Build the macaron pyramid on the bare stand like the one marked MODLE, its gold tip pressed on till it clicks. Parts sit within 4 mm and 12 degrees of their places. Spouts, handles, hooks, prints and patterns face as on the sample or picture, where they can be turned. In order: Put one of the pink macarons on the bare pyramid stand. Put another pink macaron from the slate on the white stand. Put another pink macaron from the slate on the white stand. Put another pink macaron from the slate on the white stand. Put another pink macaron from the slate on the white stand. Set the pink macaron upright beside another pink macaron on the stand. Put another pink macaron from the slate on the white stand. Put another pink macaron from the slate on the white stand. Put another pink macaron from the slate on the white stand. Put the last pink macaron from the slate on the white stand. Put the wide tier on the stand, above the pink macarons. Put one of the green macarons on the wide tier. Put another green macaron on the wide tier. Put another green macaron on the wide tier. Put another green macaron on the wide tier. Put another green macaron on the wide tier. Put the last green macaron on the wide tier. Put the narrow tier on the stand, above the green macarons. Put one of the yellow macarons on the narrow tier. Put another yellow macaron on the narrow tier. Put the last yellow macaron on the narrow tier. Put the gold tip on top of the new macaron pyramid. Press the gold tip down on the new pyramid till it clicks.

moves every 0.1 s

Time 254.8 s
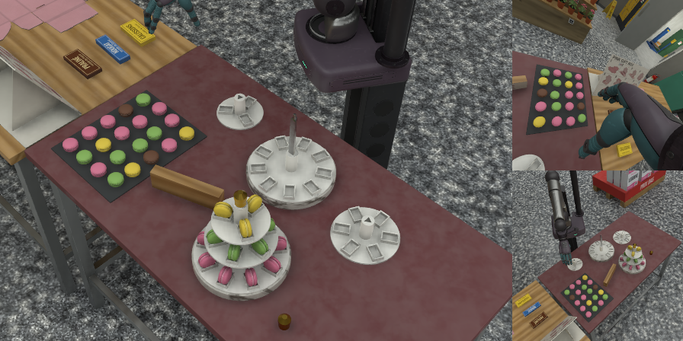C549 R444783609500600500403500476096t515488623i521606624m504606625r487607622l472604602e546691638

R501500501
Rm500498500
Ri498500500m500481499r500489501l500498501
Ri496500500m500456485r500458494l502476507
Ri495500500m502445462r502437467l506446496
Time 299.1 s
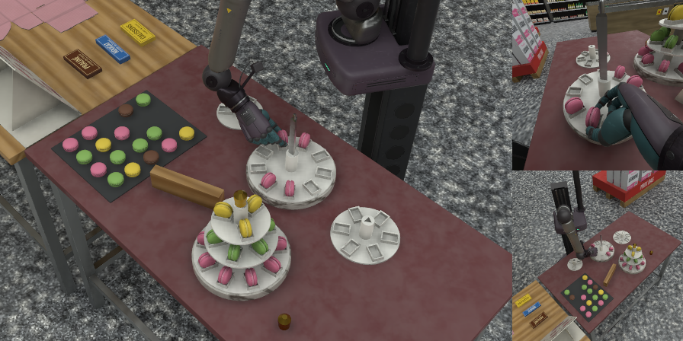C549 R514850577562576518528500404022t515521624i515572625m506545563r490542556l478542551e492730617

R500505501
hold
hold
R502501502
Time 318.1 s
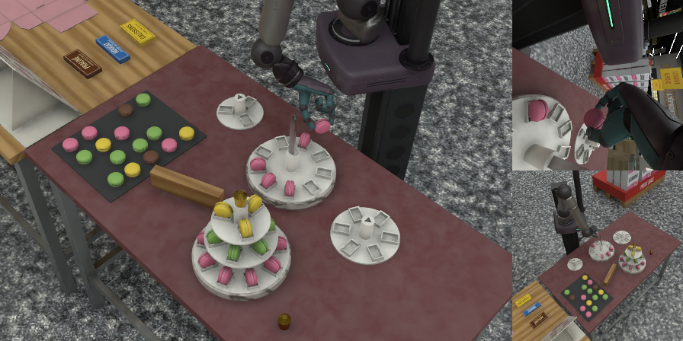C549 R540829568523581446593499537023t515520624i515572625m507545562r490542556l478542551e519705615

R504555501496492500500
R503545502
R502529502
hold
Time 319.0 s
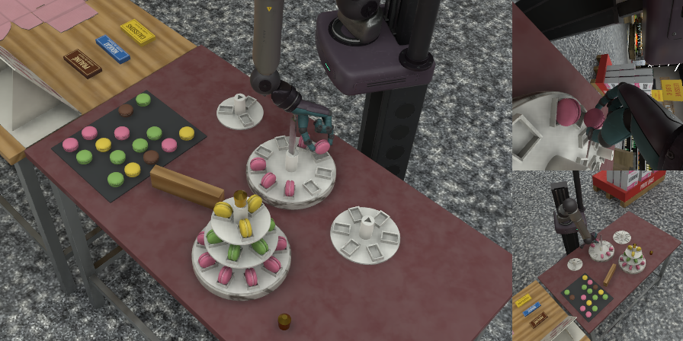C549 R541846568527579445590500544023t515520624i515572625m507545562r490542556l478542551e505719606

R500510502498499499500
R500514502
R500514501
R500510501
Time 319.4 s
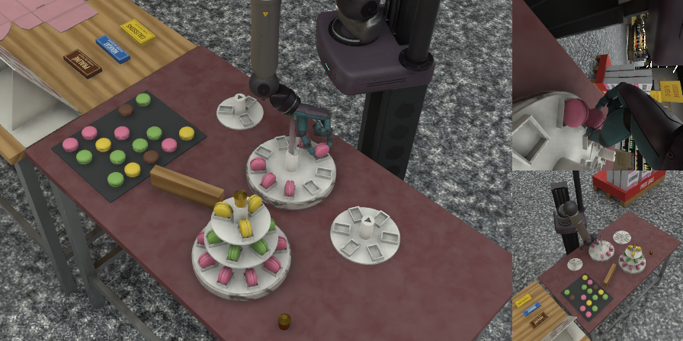C549 R540850568528578444590500544023t515520624i515572625m507545562r490542556l478542551e502722605

hold
hold
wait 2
R501499501t501506499i501494499
R501498501t501500500i500499500
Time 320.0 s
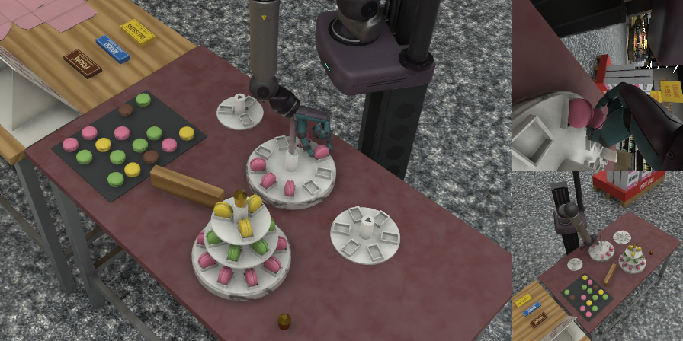C549 R540851568528578444590500544023t514520624i515572626m507545562r490542556l478542551e501724605

Rt500498500i500502500
R501496501t500496500i500504500
R501488501t500495500i500507500m500499503r500499502l500499501
R499478502500501500500t500496500m500499506r500497503l500500503
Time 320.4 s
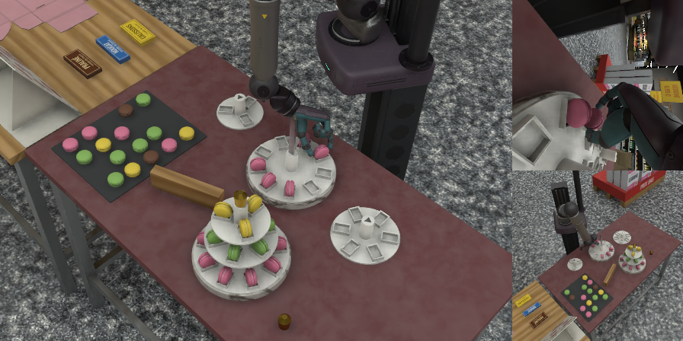C549 R540850568528578444590500544029t515516624i515576626m507544563r490542557l478542551e502722605

R493464503499504500500t500499500i500503500r500499506l500499504
R484455504498509499500m500500506r500499504e526465530
R472453506497515499500i500499500m500500506r500500503l501498504e525466537
R460458508497521499500r500500502e521472539
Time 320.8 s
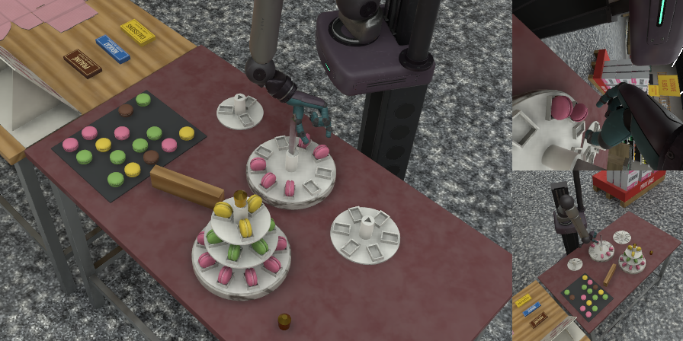C549 R536837569524577441593500537032t515515624i515579626m507543571r490540562l478540556e509712613

R450466509497524499500r500500502l501499503
R444474510496525499500r500500502
R439481510496526500500m499500501r500500502
R437486511496526500500r500500502l500500501
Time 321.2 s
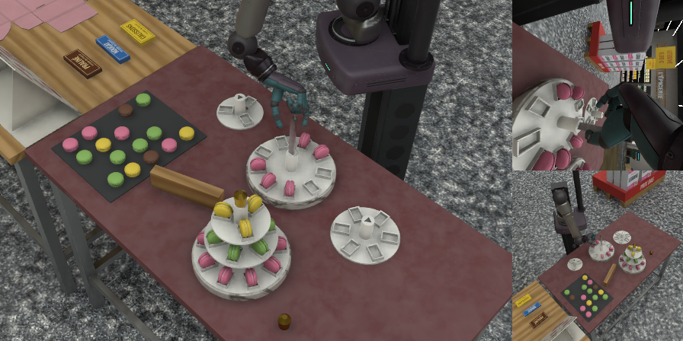C549 R518828570508575434599500511031t515515624i515579626m506543574r490540565l479539559e513707624

R435490511496526500500
R434492511496526501500
R433495511496526501500
R433498511496526502500
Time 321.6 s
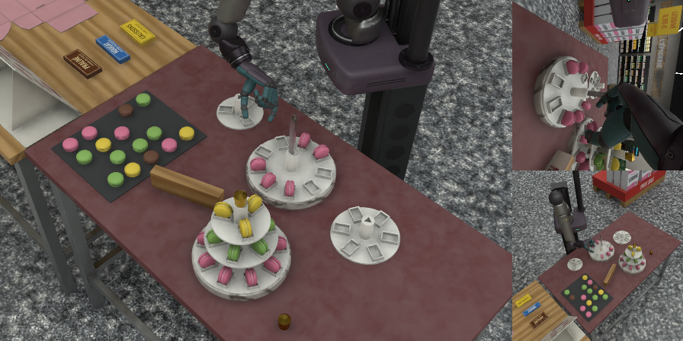C549 R496825573488572432598500482031t515515624i515579626m506543574r490540566l479539560e511708630

R433501511496526502500
R433503510497526502500
R434506510497526502500e483515515
R435509509497526502500
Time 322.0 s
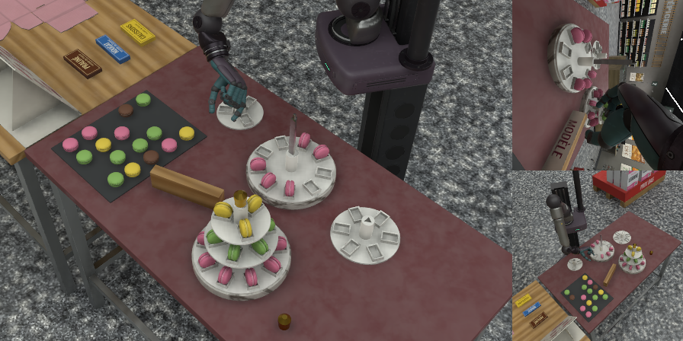C549 R474826575468570436590500455031t515515624i515579626m506543574r490540566l479539560e506712634

R437513509497527503500
R439516508497527503500
R442523507497526503500
R447531507497525503500
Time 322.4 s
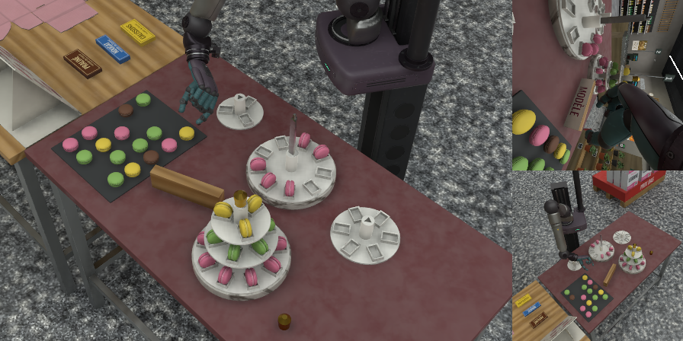C549 R452831577449567446573500432031t515515624i515579626m506543574r490540566l479539560e499718637

R457541505498522503500
R469548504499518502500
R482547503
R492541501
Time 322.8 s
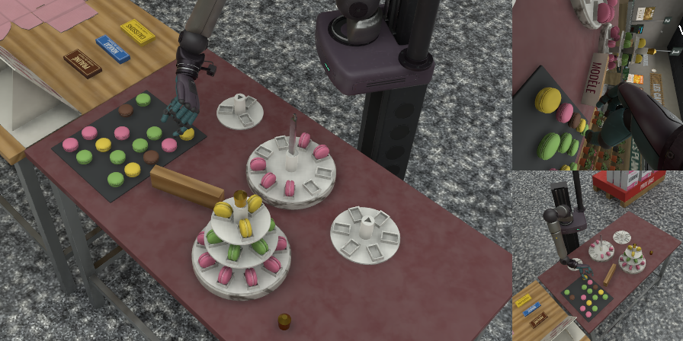C549 R440845579438565456557500418031t515515624i515579626m506543574r490540566l479539560e490730639

R498527501500502501500
hold
hold
hold
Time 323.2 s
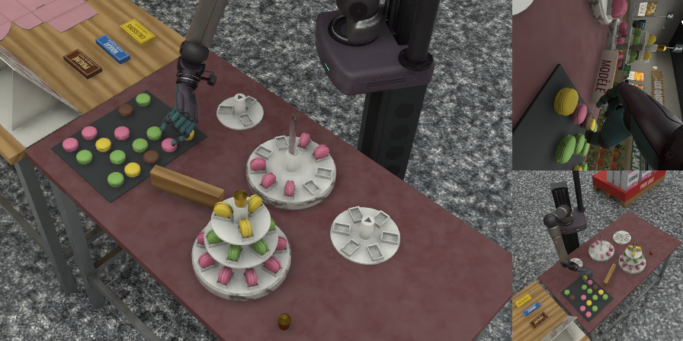C549 R439851579436564458556500417031t515515624i515579626m506543574r490540566l479539560e486735640

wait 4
R502499500
hold
hold
hold
R501508500
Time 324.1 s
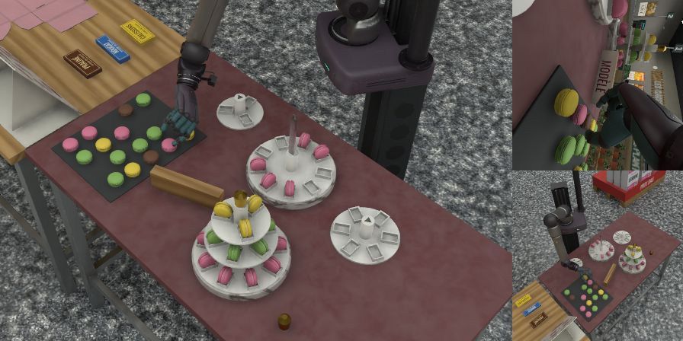C549 R439851579436564458556500417031t515515624i515579626m506543574r490540566l479539560e486735640

R501516500
R501522500
R500521500e490520505
R501515501e493515505
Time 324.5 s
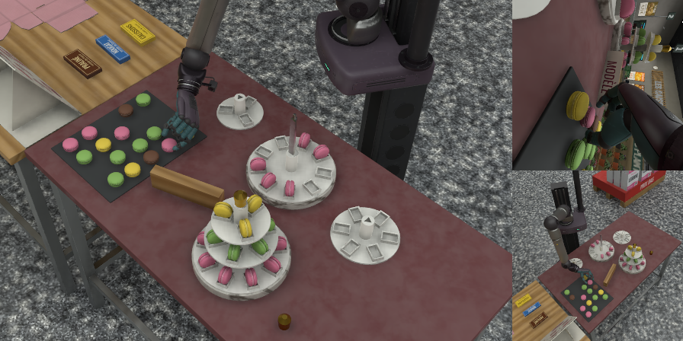C549 R439857578436564457556500417031t515515624i515579626m506543574r490540566l479539560e484740640

R501508501e496509504
R501503501e498504501
Re499502500
hold
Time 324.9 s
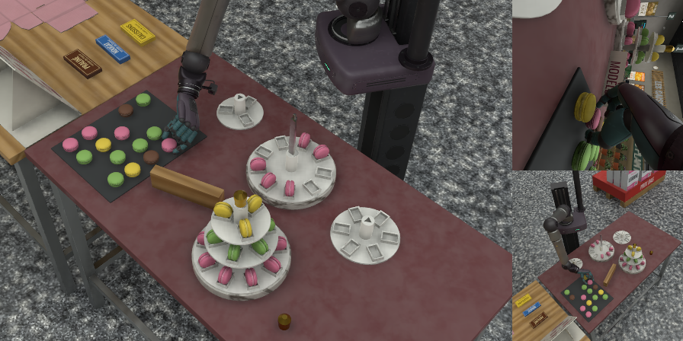C549 R439859579436564457556500417031t515515624i515579626m506543574r490540566l479539560e483742641

hold
R501499500t500505501i500494500
hold
R502499499t500505500i500494500
Rt500505500i500493500
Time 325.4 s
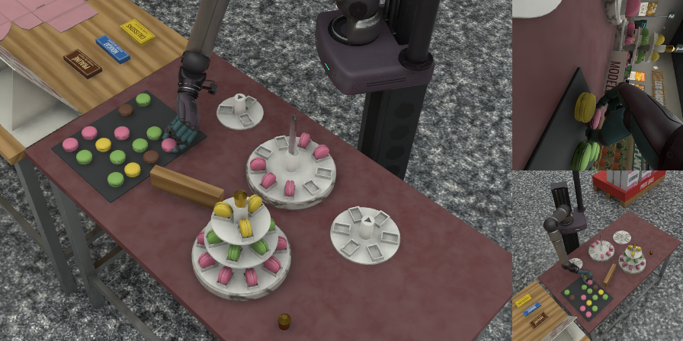C549 R439859578436564458556500417025t515519625i515574626m506543574r490540566l479539560e483742641

R501498500t500502499i500498499
R501496501t501506499i501494499m500500499r500500499l500500499
R502489501t501511498i501490498m501500497r500500497l500500497
R504480501501501499500t501513497i502487497l501500497
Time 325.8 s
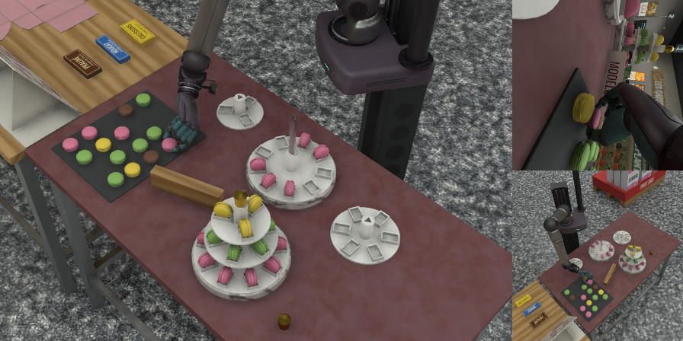C549 R440858578436564458556500417023t515520624i515573626m506543573r490540565l478539558e483741641

R510471500503502494500i501487497m500500497r500500497
R517466499507503488500m500500497r500500497l501501498
R526468498510504483500t501513498m500500497l501500498
R532473497511504480500m500500497r500500497l500500498
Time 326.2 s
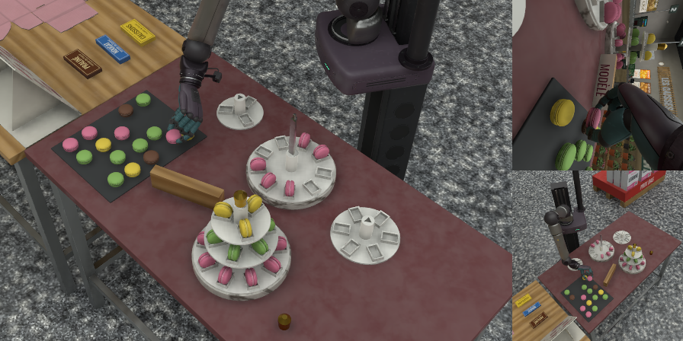C549 R444849578442573463554500416022t515520624i515572625m506543569r490540561l479540555e490730637

R536479497512505479500m500500497l500500498
R538484497512505479500m500500497r500501497l500500498
R539487497512505478500
R541490497512505478500t500513498m500501497r500501498l500501498
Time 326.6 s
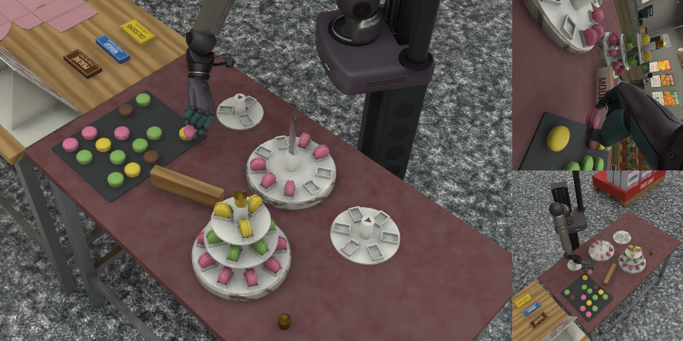C549 R456844578459588477549500413022t515520624i515572625m506543565r490540558l479540553e499719627

R542491497511505477500
R543493497511505477500
R543494497511505477500m500501499r499501499l500501499
R544495497511505477500
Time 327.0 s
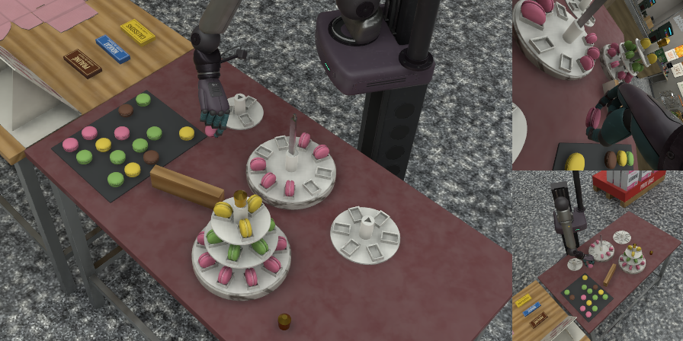C549 R471842578481598491544500410023t515520625i515572625m506545563r490541557l478541551e505714619

R544496497510505476500
R544498497510505476500r500502499
R543499498510505476500
R543500497510505476500
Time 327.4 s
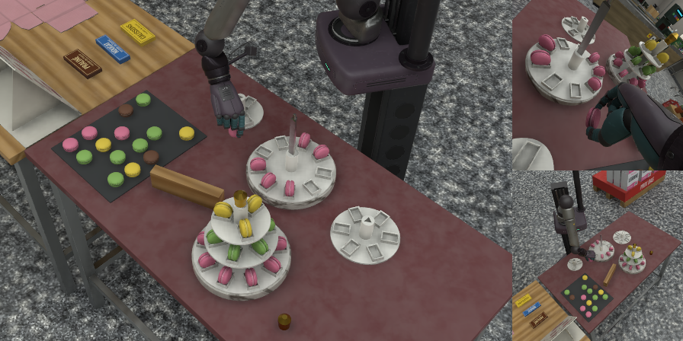C549 R485842577507600503540500408023t515520625i515572625m506545563r490543556l478541551e508714612

R542500498509505476500
R541501498508505476500
R539502498508505476500e492513489
R538504499508505476500
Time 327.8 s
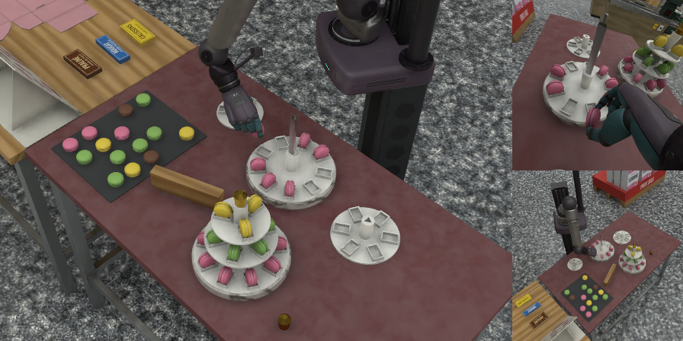C549 R500842577533594512534500406023t515520625i515572625m506545563r490543556l478541551e508716607

R535505498507505477500
R532506499507505478500
R526508499505504481500
R519509500504503485500
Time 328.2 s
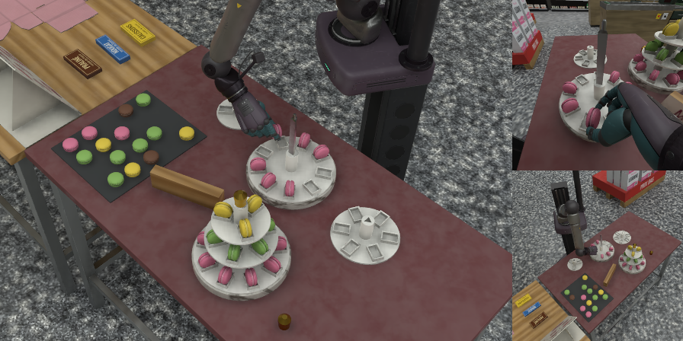C549 R511844577555582517529500404023t515520625i515572625m506545563r490543556l478541551e504722603

R512507501
hold
hold
R501500501500500499500
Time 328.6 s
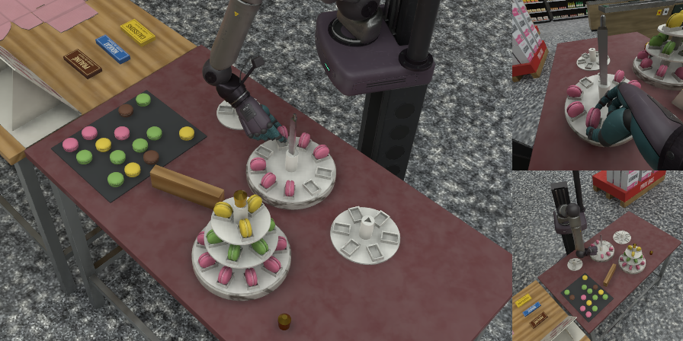C549 R514845577561577518528500404023t515520625i515572625m506545563r490543556l478541551e501725602

hold
hold
R501505501
R501511502500499500500
